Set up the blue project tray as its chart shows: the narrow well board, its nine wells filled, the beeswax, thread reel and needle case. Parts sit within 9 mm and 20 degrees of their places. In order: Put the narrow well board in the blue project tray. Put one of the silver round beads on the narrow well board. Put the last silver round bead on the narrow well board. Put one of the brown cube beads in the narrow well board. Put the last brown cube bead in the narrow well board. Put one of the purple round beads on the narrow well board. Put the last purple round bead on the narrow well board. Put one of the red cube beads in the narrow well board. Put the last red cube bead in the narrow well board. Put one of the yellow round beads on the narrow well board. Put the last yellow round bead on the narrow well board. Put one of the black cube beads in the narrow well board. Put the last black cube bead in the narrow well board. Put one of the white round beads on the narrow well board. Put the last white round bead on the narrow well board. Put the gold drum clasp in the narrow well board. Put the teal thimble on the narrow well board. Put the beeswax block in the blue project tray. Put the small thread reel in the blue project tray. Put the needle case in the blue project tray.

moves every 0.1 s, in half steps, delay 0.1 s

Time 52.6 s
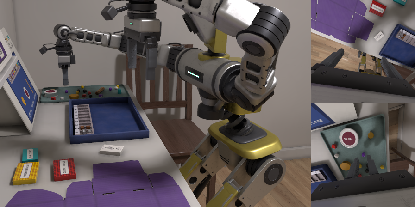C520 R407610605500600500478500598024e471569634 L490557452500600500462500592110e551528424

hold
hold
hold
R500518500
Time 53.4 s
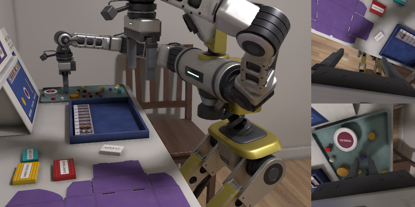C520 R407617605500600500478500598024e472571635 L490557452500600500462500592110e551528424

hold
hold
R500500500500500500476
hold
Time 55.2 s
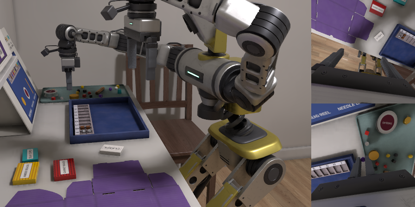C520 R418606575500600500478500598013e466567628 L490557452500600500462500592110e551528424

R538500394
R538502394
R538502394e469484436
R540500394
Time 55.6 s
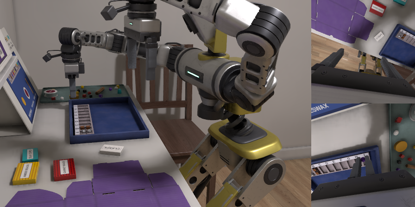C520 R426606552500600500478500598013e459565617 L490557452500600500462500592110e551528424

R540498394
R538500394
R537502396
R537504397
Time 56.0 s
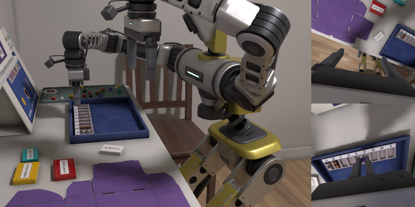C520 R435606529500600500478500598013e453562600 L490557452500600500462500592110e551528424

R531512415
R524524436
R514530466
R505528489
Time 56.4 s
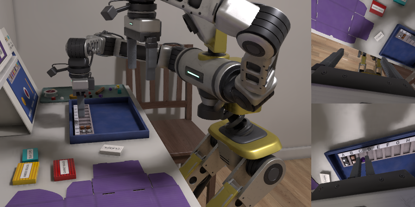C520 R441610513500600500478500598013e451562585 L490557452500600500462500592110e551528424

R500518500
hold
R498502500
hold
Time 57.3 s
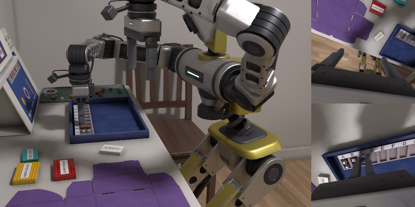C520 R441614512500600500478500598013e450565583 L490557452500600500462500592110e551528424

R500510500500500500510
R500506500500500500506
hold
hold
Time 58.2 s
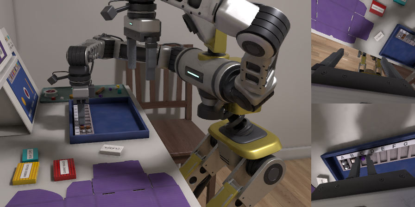C520 R441613512500600500478500598019e450565584 L490557452500600500462500592110e551528424

R507460563
R509476588
R511490599
R512498603
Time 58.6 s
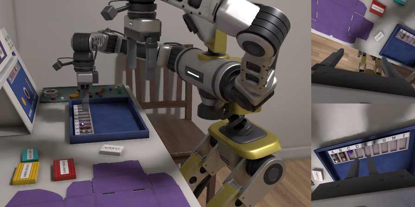C520 R442606527500600500478500598024e452561595 L490557452500600500462500592110e551528424

R512500603
R512500603
R510502603
R510502603e554512590
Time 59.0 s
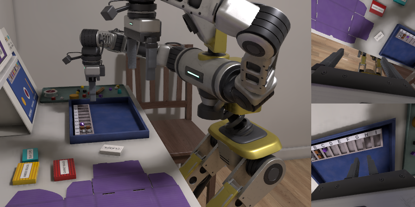C520 R445606549500600499478500598024e459564616 L490557452500600500462500592110e551528424

R512500603e561510585
R512498603
R512500603
R510500603
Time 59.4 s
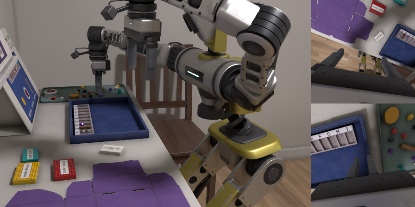C520 R447606571500600499478501598024e471567634 L490557452500600500462500592110e551527424

R512500603
R512500603
R512502603
R510500603
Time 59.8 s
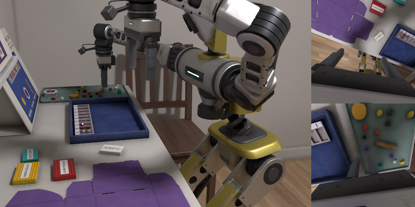C520 R450606593500600499478501598024e488572647 L490557452500600500462500592110e551527424

R511502601
R511506590e564524518
R508510574
R505518544
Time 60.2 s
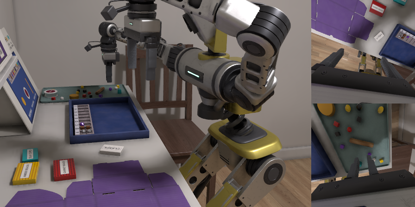C520 R452607613500600499478501598024e504577654 L490557452500600500461500592110e551527424

R500522518
R499518504
hold
R500502500
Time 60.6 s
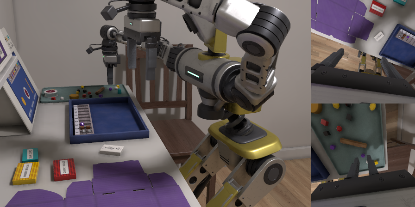C520 R452611617500600500478500598024e509579655 L490557452500600500461500592110e551527424

hold
hold
R500518498
R502534498
R502534500
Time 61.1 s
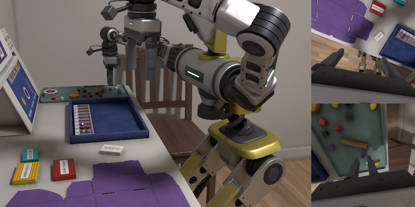C520 R452613617500600500478500598024e510579655 L490557452500600500462500592110e551527424

R500522500
R500512500
hold
hold
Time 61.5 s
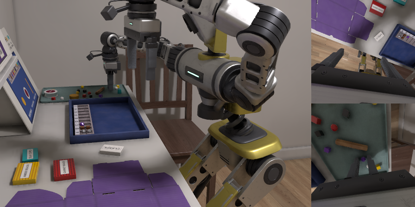C520 R453617617500600500478500598024e511579655 L490557452500600500462500592110e551527424

R500500500500500500476
hold
hold
hold
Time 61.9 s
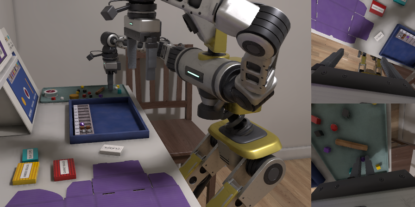C520 R453617617500600500478500598013e512579655 L490557452500600500462500592110e551527424

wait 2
R500480500
R499458496
R498446473
R496450444
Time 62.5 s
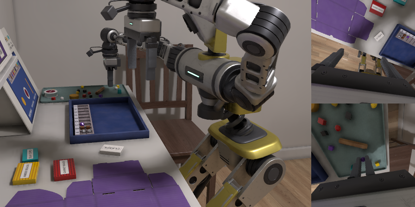C520 R452612616500600500478500598013e510578655 L490557452500600500462500592110e551527424

R493468419
R493488402
R494498396
R492500394
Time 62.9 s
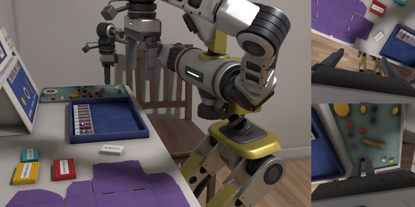C520 R451606598500600501478499598013e497575651 L490557452500600500462500592110e551527424

R492500396
R492500396e422474446
R492500394
R492500394
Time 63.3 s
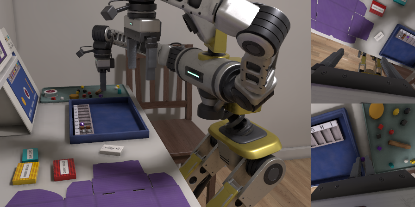C520 R450606576500600501478500598013e479570641 L490557452500600500462500592110e551527424

R492500396
R492500396
R492500396e443480414
R492500396e450480409
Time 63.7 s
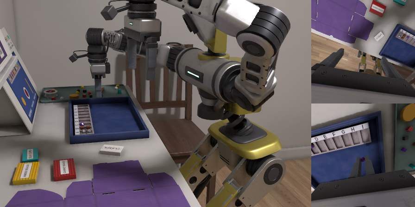C520 R448606553500600500478500598013e464565625 L490557452500600500462500592110e551527424

R492500396e457482405
R492500394e464486402
R494500396e472488402
R494504398
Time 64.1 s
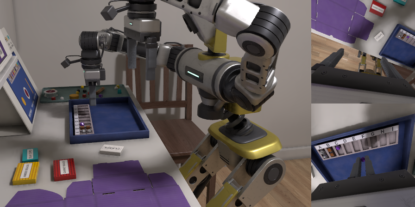C520 R447606531500600501478500598013e454561604 L490557452500600500462500592110e551527424

R495514413
R494524433
R496530464
R499528487
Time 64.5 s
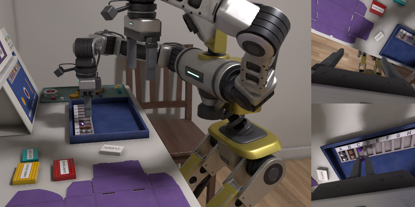C520 R445610514500600500478500598013e451561586 L490557452500600500462500592110e551527424

R500518500
R500508502
hold
hold
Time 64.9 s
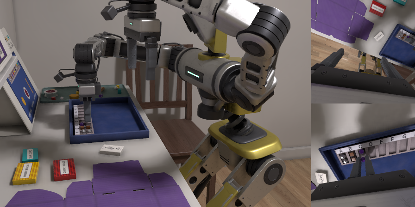C520 R445613513500600500478500598013e451563585 L490557452500600500462500592110e551527424

hold
R500508502
R500514502
R500516502
R500512500500500500510
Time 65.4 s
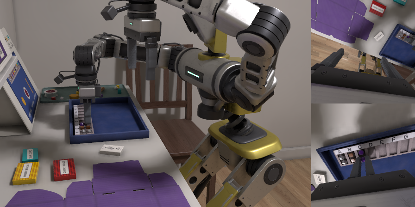C520 R445615514500600500478500598013e450564585 L490557452500600500462500592110e551528424

R500506500500500500506
hold
hold
R500500500
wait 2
R500478500
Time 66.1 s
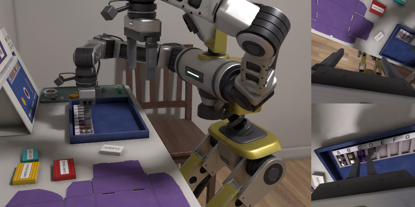C520 R445616514500600500478500598019e450565586 L490557452500600500462500592110e551528424

R499458506500502500503
R495452532500508500500
R489460561500516500500
R482476584500520500500
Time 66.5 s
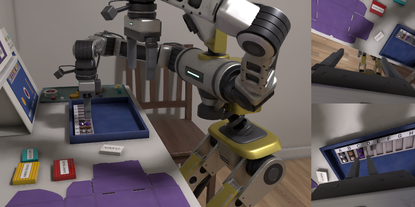C520 R445609516500600500480500598022e451562588 L490557452500600500461500592110e551527424

R480492592500522500500e518498586
R479498596500522500500
R481500596500522498500
R481500596500522498500
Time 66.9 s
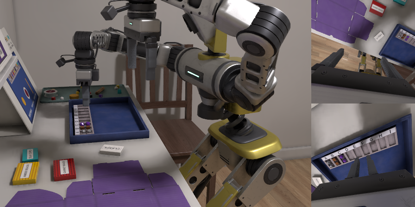C520 R441606535500600499496501600022e455562606 L490557452500600500462500592110e551527424

R479500596502522500500
R479500596502522500500
R479500596500522500500
R481500596500522500500
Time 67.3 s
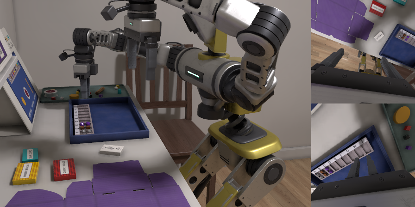C520 R436606556500600500512500599022e462565622 L490557452500600500462500592110e551527424

R481500596502522500500
R479500594502522500500
R479502594500522498500
R481506586500522500500
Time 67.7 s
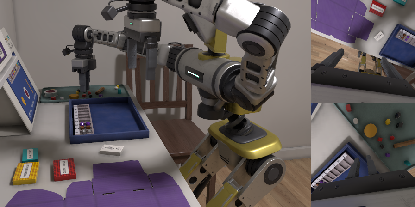C520 R432606576500600500528500596022e472568634 L490557452500600500462500592110e551527424

R484512572502518500500
R491518543502512500500
R496522518
R499518504500502500500
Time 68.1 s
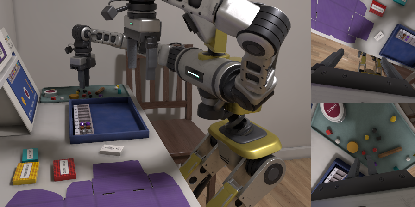C520 R429608591500600500541500591022e478571641 L490557452500600500462500592110e551527424

R500510500
hold
hold
hold
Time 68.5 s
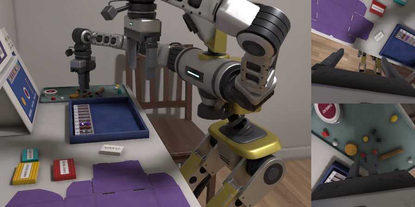C520 R429611592500600500541500591022e479571641 L490557452500600500462500592110e551527424

R500516498500506500497
R502530498500510500500
R502530498
R500522500
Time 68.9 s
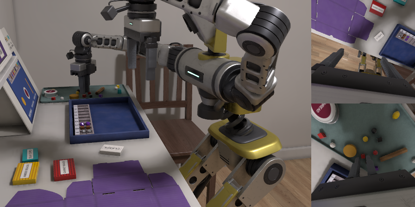C520 R429615591500600500545500589019e479572642 L490557452500600500462500592110e551527424

hold
hold
R500500500
R500500500500500500481
hold
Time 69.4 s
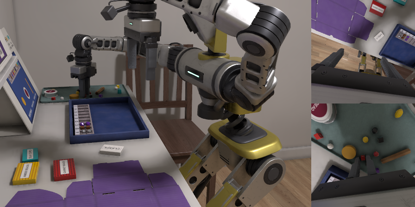C520 R429617591500600500545500589019e480572642 L490557452500600500462500592110e551527424

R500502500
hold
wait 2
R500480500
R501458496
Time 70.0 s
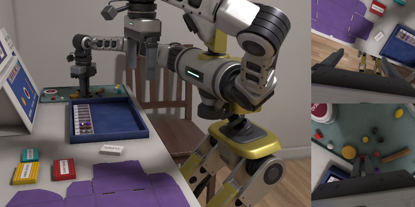C520 R429617591500600500545500589011e480572642 L490557452500600500462500592110e551527424

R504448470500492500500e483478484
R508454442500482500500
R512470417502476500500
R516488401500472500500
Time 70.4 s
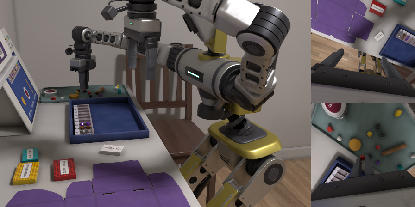C520 R430608585500600500540500592012e476569639 L490557452500600500461500592110e551527424

R515498393500472500500
R517500393498472500500
R517500393498472500500
R515500393498472500500e455482425
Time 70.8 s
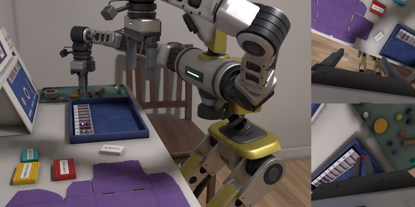C520 R433606563500600500520500598011e465566626 L490557452500600500462500592110e551527424

R515500393500474500500
R515500393500474500500
R515502393500472500500
R517504395498472502500
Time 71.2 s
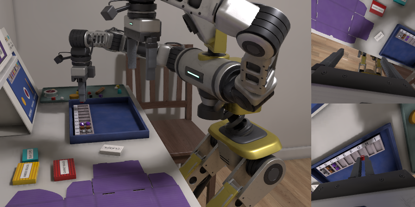C520 R437606540500600501500499600011e456562609 L490557452500600500462500592110e551528424

R513512411498474502500
R511522433498478500500
R506528464500486500500
R501528488500494500500
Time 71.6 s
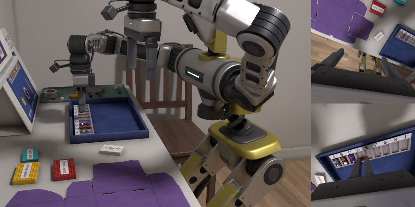C520 R440609521500600500481500598011e451563592 L490557452500600500462500592110e551528424

R498518500
R500508502
hold
R500502500
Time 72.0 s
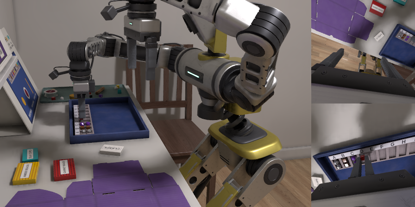C520 R440613520500600500479500598011e451564591 L490557452500600500462500592110e551528424

hold
R500500500500498500500
hold
hold
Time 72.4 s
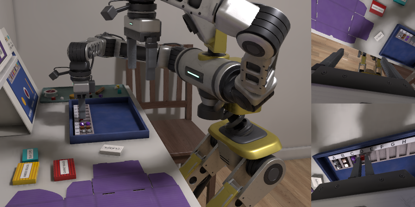C520 R440613520500600500478500598011e451565591 L490557452500600500462500592110e551528424

R500508500
R500514500e500498500
R500516500
R500510500500500502510
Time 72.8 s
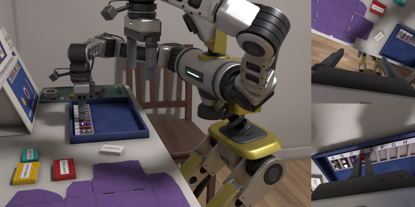C520 R440614520500600500478500598011e451565591 L490557452500600500462500592110e551528424

R500506500500500500506
R500502500
hold
hold
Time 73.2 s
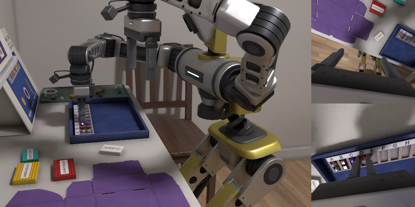C520 R440616520500600500478500598017e451565591 L490557452500600500462500592110e551527424

hold
R500478500
R497458505500502500505
R482452527500508500500
R464462553500514500500
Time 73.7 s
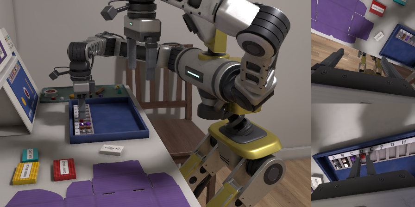C520 R440611520500600500478500598019e451563591 L490557452500600500461500592110e551527424

R451476573500518500500
R445490584500520500500
R442498588500522500500
R442502588502522500500
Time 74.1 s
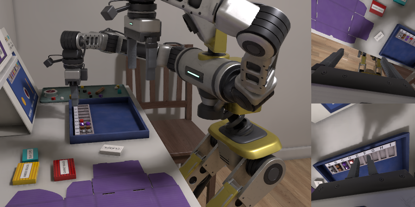C520 R430606534500600500490500600022e453562602 L490557452500600500462500592110e551527424

R442502586502520500500
R442500588500520500500
R442500588500520500500e518500539
R442500588500522500500
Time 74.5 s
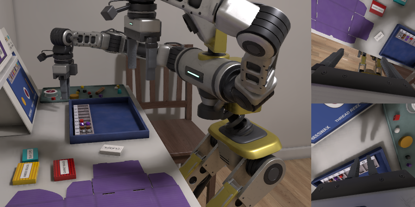C520 R418606553500600500506500600022e457564612 L490557452500600500462500592110e551527424

R442500586502522502500
R444502586502520500500
R450506577500518500500
R458512562500516500500
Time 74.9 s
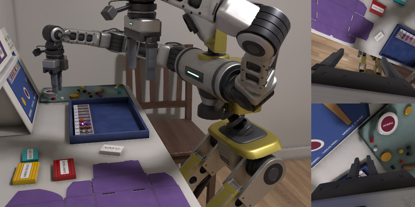C520 R406606572500600500521500598022e459565618 L490557452500600500462500592110e551527424

R473518537502512502500
R489522514
R498516502500502500500
R500508500
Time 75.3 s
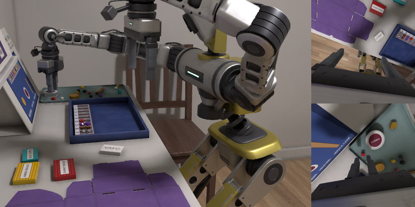C520 R400610581500600500530500595022e460566619 L490557452500600500462500592110e551527424

hold
hold
hold
R500516500
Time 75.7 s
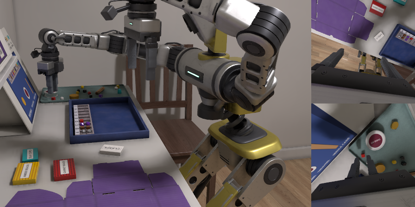C520 R400611581500600500530500595022e460567619 L490557452500600500462500592110e551527424

R500530498
R500530500
R500520500
R500510500
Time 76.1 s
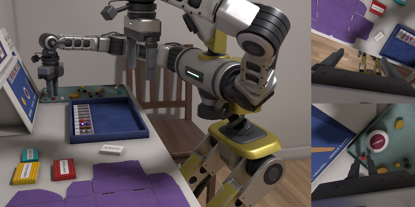C520 R400616581500600500530500595022e460568619 L490557452500600500462500592110e551527424

R500504500
hold
R500500500500500500478
hold
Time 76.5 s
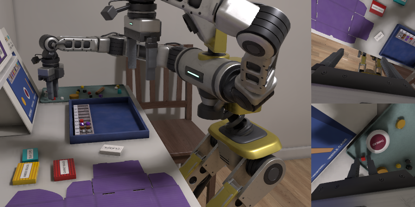C520 R400617581500600500530500595022e460569619 L490557452500600500462500592110e551527424

hold
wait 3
R500480500
R503458497
R518450475500492500500
